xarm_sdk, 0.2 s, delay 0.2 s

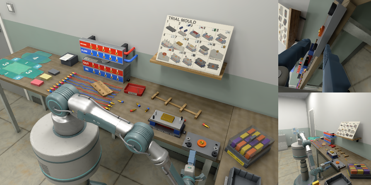R 427 -550 13, 93 35 -10, -4 -19 -98, 42. Camera -377 -811 1059, 62 51 -60, 65 -76 2
arm.set_servo_cartesian([427.0, -549.8, 12.9, -95.9, -9.2, -68.5])
arm.set_gripper_position(400)

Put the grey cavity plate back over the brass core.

arm.set_servo_cartesian([445.0, -564.7, -2.4, -90.0, 0.7, -75.5])
